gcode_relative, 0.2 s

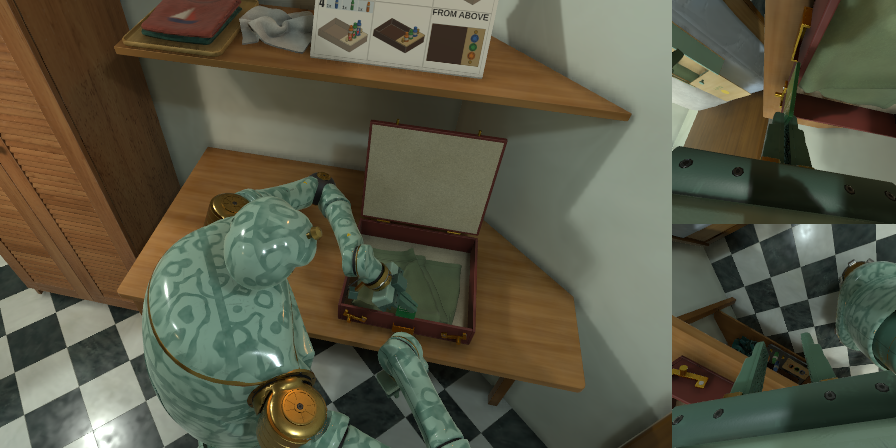R 377 -154 71, 18 2 -98, -97 -15 -18, 41. L 466 3 148, 58 -39 -71, 55 83 0, 3. Base. Camera 45 -524 1184, 24 62 -75, 93 -36 1

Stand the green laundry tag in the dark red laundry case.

T2 G91 G1 X0.2 Y0.2 Z-7.6 A0.0 B0.0 C0.0 S4.4
